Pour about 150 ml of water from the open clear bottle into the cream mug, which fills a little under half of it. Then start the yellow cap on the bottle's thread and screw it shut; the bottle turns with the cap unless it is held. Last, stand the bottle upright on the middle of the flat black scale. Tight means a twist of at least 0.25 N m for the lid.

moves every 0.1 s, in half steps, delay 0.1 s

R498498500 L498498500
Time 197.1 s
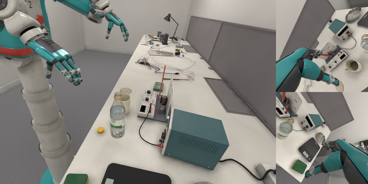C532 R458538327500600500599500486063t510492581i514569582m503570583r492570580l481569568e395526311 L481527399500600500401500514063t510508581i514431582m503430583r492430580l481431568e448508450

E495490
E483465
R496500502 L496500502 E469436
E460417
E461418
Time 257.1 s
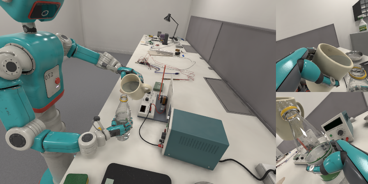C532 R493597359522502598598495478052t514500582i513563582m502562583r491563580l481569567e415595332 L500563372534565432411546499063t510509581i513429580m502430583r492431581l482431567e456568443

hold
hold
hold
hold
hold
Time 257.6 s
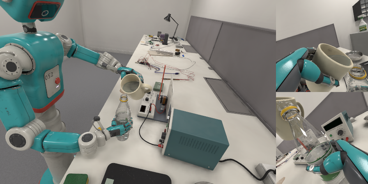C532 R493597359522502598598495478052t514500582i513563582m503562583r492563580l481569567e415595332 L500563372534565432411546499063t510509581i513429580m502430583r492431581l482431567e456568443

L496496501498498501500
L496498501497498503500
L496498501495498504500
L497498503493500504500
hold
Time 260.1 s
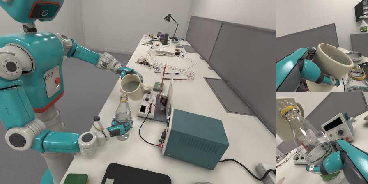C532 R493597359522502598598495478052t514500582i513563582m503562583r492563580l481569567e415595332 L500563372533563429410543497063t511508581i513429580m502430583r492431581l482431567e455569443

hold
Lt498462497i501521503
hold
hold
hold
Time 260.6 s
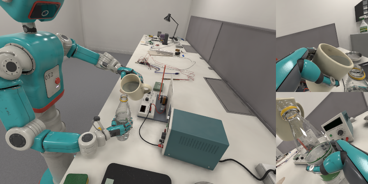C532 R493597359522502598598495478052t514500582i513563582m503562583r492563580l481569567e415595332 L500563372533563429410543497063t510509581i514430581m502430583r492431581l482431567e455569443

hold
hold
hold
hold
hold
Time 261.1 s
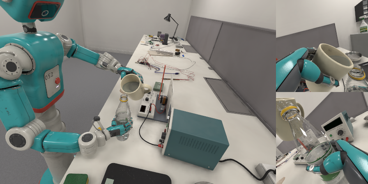C532 R493597359522502598598495478052t514500582i513563582m503562583r492563580l481569567e415595332 L500563372533563429410543497063t509509581i514429581m502430583r492431581l482431567e455569443

hold
hold
hold
hold
Lt502462497i500520502r500510502
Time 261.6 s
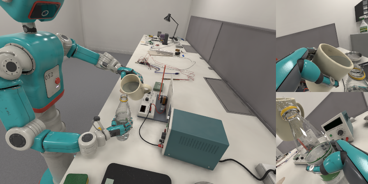C532 R493597359522502598598495478052t514500582i513563582m503562583r492563580l481569567e415595332 L500563372533563429410543497063t509509581i514430581m502430583r492431581l482431567e455569443

hold
hold
hold
hold
hold
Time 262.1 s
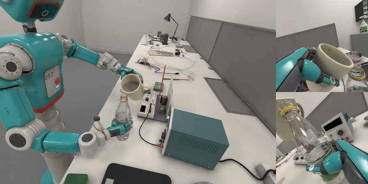C532 R493597359522502598598495478052t514500582i513563582m503562583r492563580l481569567e415595332 L500563372533563429410543497063t510509581i513430581m502430583r491431581l482431567e455569443

hold
hold
hold
hold
L496494499
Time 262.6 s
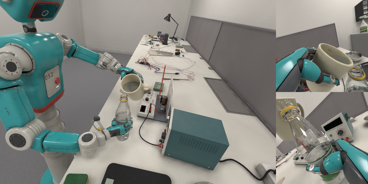C532 R493597359522502598598495478052t514500582i513563582m503562583r492563580l481569567e415595332 L500563372533563429410543497063t511508581i513429580m502429583r491431581l482431567e455569443

L493490498501500498500
L492490494
L491492492501500498500
L492494494503500497500t498462497i500522502r502510501
L495496497505500496500
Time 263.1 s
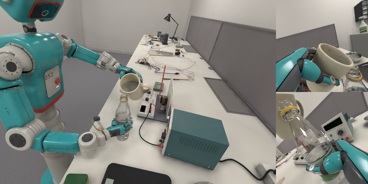C532 R493597359522502598598495478052t514500582i513563582m503562583r492563580l481569567e415595332 L499562370533563430410544497063t511508581i513429580m502430583r491431581l482431567e456569442

L496496499505500496500
L496496499507500496500
L496494499507500496500
L498496501505500496500
L498496501
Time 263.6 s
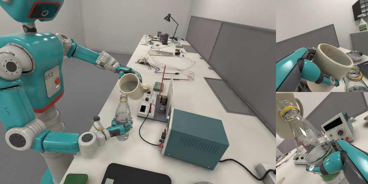C532 R493597359522502598598495478052t514500582i513563582m503562583r492563580l481569567e415595332 L498562370535566434412547500063t510508581i513430580m502430583r492431581l482431567e457568441

hold
hold
hold
hold
hold
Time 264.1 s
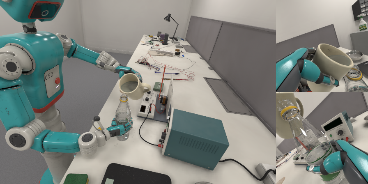C532 R493597359522502598598495478052t514500582i513563582m503562583r492563580l481569567e415595332 L498562370536566434412547500063t510508581i513429580m502430583r492431581l482431567e457568441

hold
hold
hold
hold
hold
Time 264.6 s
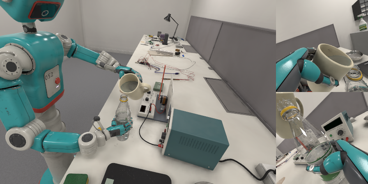C532 R493597359522502598598495478052t514500582i513563582m503562583r492563580l481569567e415595332 L498562370536566434412547500063t509508581i513430580m502430583r492431581l482431567e457568441

hold
L496498501501500502500
L494498502499498504500i502521502r500509502
L496498501495498506500
L496498501495500504500
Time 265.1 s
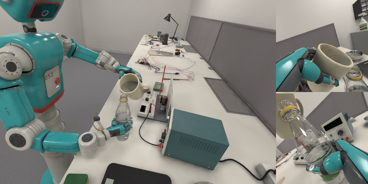C532 R493597359522502598598495478052t514500582i513563582m503562583r492563580l481569567e415595332 L498562370535567434411545499063t509508581i513429580m502430583r492431581l482431567e457568441

hold
hold
hold
hold
Lt502463497r500510502
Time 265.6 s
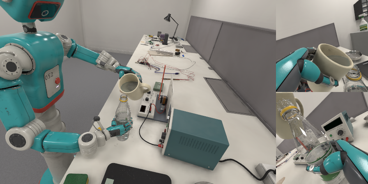C532 R493597359522502598598495478052t514500582i513563582m503562583r492563580l481569567e415595332 L498562370534566433410544498063t508508581i514429580m502430583r492431581l482431567e457568441

hold
hold
hold
hold
hold
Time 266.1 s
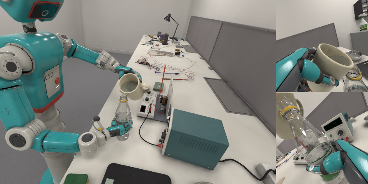C532 R493597359522502598598495478052t514500582i513563582m503562583r492563580l481569567e415595332 L498562370534566433410544498063t509508581i514429580m502430583r491431581l482431567e457568441

Lt502462497i500522502r501510501
hold
hold
hold
hold
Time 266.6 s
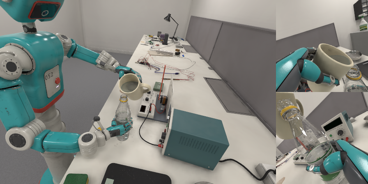C532 R493597359522502598598495478052t514500582i513563582m503562583r492563580l481569567e415595332 L498562370534566433410544498063t511508581i513429580m502430583r492431581l482431567e457568441

hold
hold
Lt499463497r501509502
hold
hold
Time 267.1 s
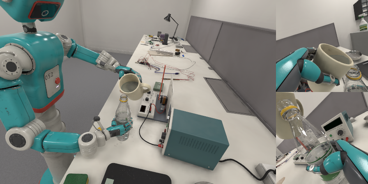C532 R493597359522502598598495478052t514500582i513563582m503562583r492563580l481569567e415595332 L498562370534566433410544498063t511508581i513429580m502430583r492431581l482431567e457568441

hold
hold
hold
hold
Lt499462497
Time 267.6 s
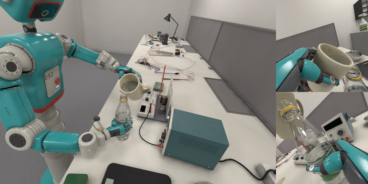C532 R493597359522502598598495478052t514500582i513563582m503562583r492563580l481569567e415595332 L498562370534566433410544498063t510508581i513429580m502430583r492431581l482431567e457568441

hold
hold
hold
hold
hold
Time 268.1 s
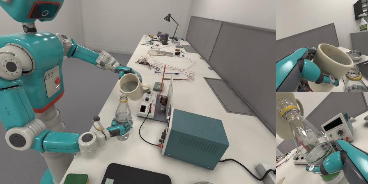C532 R493597359522502598598495478052t514500582i513563582m503562583r492563580l481569567e415595332 L498562370534566433410544498063t510508581i513429580m502430583r492431581l482431567e457568441

hold
hold
hold
hold
hold
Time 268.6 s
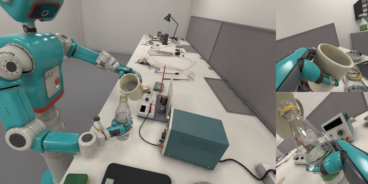C532 R493597359522502598598495478052t514500582i513563582m503562583r492563580l481569567e415595332 L498562370534566433410544498063t509508581i513429580m502430583r492431581l482431567e457568441

hold
hold
Lt501463497i501523502r500510501
hold
L498498501
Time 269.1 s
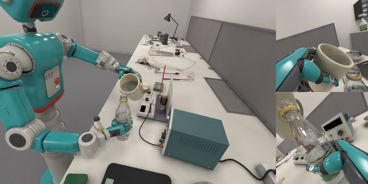C532 R493597359522502598598495478052t514500582i513563582m503562583r492563580l481569567e415595332 L498562370534566433410544498063t509508581i513429580m502430583r491431581l482431567e457568441

hold
hold
hold
hold
hold
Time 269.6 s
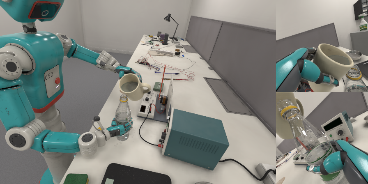C532 R493597359522502598598495478052t514500582i513563582m503562583r492563580l481569567e415595332 L498562370534566433410544498063t509508581i513429580m502430583r491431581l482431567e457568441

L496494501503498497500
L494492502509498495500
L494492502509498495500e508488498
L496494501505500496500e506490498
L498496501503500497500e504494499
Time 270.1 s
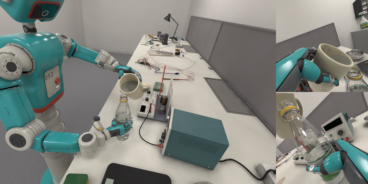C532 R493597359522502598598495478052t514500582i513563582m503562583r492563580l481569567e415595332 L498562370536568436411546499063t510508581i513429580m502430583r491431581l482431567e457567441

L498496501503500497500
L496496501
L496496501502500499500
hold
hold
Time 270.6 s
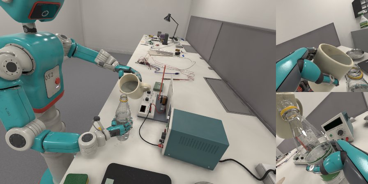C532 R493597359522502598598495478052t514500582i513563582m503562583r492563580l481569567e415595332 L498561370537569438412547500063t510508581i513429580m502430583r491431581l482431567e458566441

L496496501501500498500
hold
hold
hold
hold
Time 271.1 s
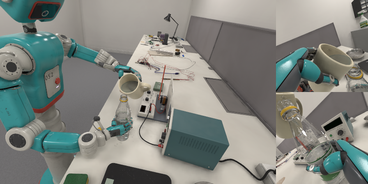C532 R493597359522502598598495478052t514500582i513563582m503562583r492563580l481569567e415595332 L498561370537569438412548501063t510508581i513429580m502430583r491431581l482431567e458566441

L498496501
hold
L498496501501502498500
Li500524502r502509502
L498496501
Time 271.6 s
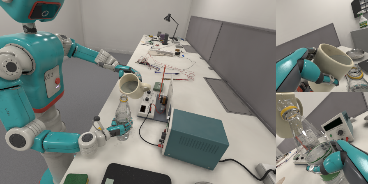C532 R493597359522502598598495478052t514500582i513563582m503562583r492563580l481569567e415595332 L498561370537569438412548502063t510508581i513429580m502430583r491431581l482431567e458566441

hold
L496496501502498499500
L496496501
L496496501501500498500
hold
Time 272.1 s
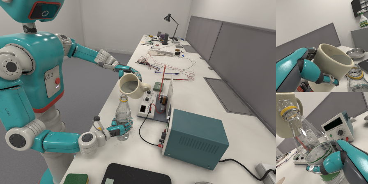C532 R493597359522502598598495478052t514500582i513563582m503562583r492563580l481569567e415595332 L498561370538570439412548502063t510508581i513430581m502430583r492431581l482431567e458565441

L496496501
hold
hold
hold
L498496501501500498500
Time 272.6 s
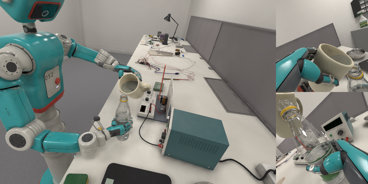C532 R493597359522502598598495478052t514500582i513563582m503562583r492563580l481569567e415595332 L498561370538570439413549502063t510508581i513430581m502430583r492431581l482431567e458565441

L498494501
L496494501502502499500
L496496501502500499500
hold
L498496501501500498500
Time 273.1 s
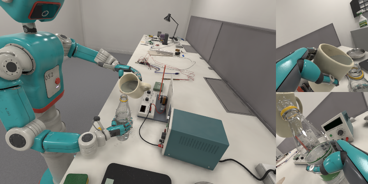C532 R493597359522502598598495478052t514500582i513563582m503562583r492563580l481569567e415595332 L498561370538570440413550503063t510508581i513430581m502430583r492431581l482431567e458565441

L496496501
Lt501463497r500509501
hold
L498496501502500499500
hold
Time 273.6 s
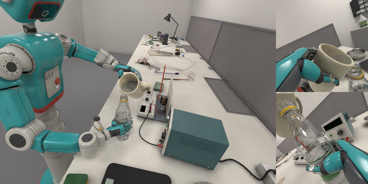C532 R493597359522502598598495478052t514500582i513563582m503562583r492563580l481569567e415595332 L498561370539571441413550503063t511508581i513430581m502430583r491432581l482431567e458565441

hold
hold
hold
hold
hold
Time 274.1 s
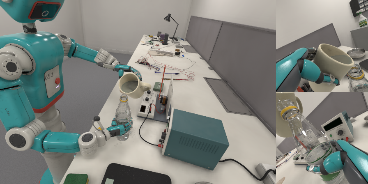C532 R493597359522502598598495478052t514500582i513563582m503562583r492563580l481569567e415595332 L498561370539571441413550504063t511508581i513430581m502430583r491432581l482431567e459565440

hold
Lt498462497i501525502r501508501
hold
hold
hold
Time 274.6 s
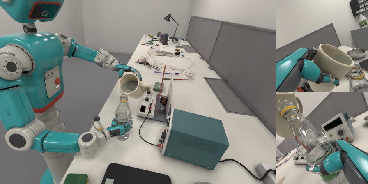C532 R493597359522502598598495478052t514500582i513563582m503562583r492563580l481569567e415595332 L498561370539571441413550504063t510508581i513430581m502430583r492432581l482431567e459565440

hold
hold
hold
hold
hold
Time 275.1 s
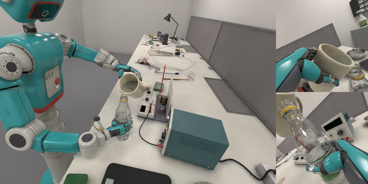C532 R493597359522502598598495478052t514500582i513563582m503562583r492563580l481569567e415595332 L498561370539571441413550504063t510508581i514430581m502430583r492432581l482431567e459565440

hold
hold
hold
hold
hold
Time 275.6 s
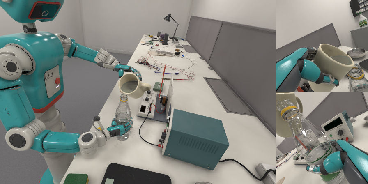C532 R493597359522502598598495478052t514500582i513563582m503562583r492563580l481569567e415595332 L498561370539571441413550504063t510508581i514430581m502430583r492432581l482431567e459565440

hold
hold
hold
hold
hold
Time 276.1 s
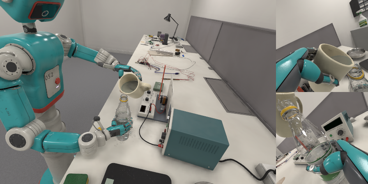C532 R493597359522502598598495478052t514500582i513563582m503562583r492563580l481569567e415595332 L498561370539571441413550504063t510508581i514430581m502430583r492432581l482431567e459565440

hold
hold
hold
hold
hold
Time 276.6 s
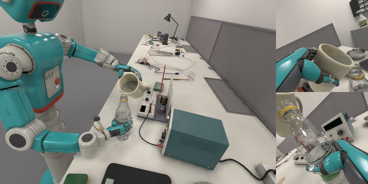C532 R493597359522502598598495478052t514500582i513563582m503562583r492563580l481569567e415595332 L498561370539571441413550504063t510508581i514430581m502430583r492432581l482431567e459565440

hold
hold
hold
hold
hold
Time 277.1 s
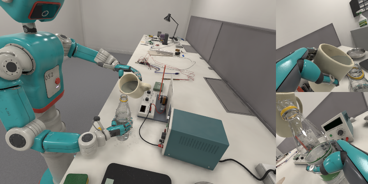C532 R493597359522502598598495478052t514500582i513563582m503562583r492563580l481569567e415595332 L498561370539571441413550504063t510508581i514430581m502430583r492432581l482431567e459565440

hold
hold
hold
hold
hold
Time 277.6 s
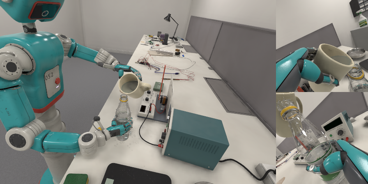C532 R493597359522502598598495478052t514500582i513563582m503562583r492563580l481569567e415595332 L498561370539571441413550504063t510508581i514430581m502430583r492432581l482431567e459565440

hold
hold
hold
hold
L495496504501500498500
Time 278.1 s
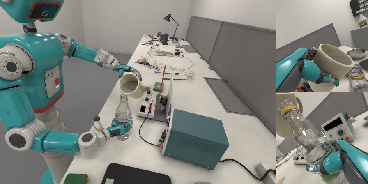C532 R493597359522502598598495478052t514500582i513563582m503562583r492563580l481569567e415595332 L498561370539571441413550504063t510508581i514430581m502430583r492432581l482431567e459565440

L493498504503500497500t500463497m501520499
L495498504503500497500
L496496501503500497500
hold
L496496501501500498500
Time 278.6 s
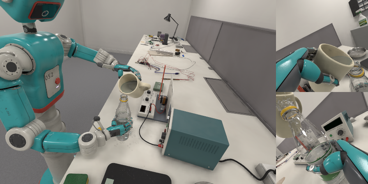C532 R493597359522502598598495478052t514500582i513563582m503562583r492563580l481569567e415595332 L498561371540572443414551505063t510508581i514430581m503430583r492432581l482431567e458565441

L496496501
hold
hold
hold
L498496501502500499500
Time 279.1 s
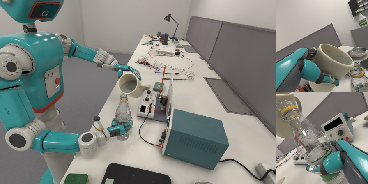C532 R493597359522502598598495478052t514500582i513563582m503562583r492563580l481569567e415595332 L497561371540572443415552505063t510508581i514430581m503430583r492432581l482431567e458565441

hold
hold
L496496501
hold
hold
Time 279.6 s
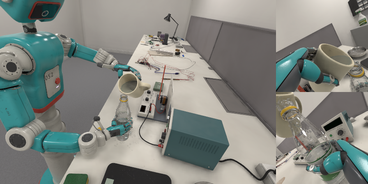C532 R493597359522502598598495478052t514500582i513563582m503562583r492563580l481569567e415595332 L498561371540572444415552505063t510508581i514430581m503430583r492432581l482431567e459564441

hold
L498496501501500498500
L498494499
L498494499501500498500
hold
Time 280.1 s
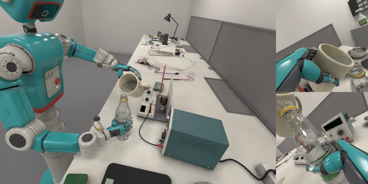C532 R493597359522502598598495478052t514500582i513563582m503562583r492563580l481569567e415595332 L498560370541572444415552506063t510508581i514430581m503430583r492432581l482431567e459564440

hold
hold
L496496501502500499500
hold
hold
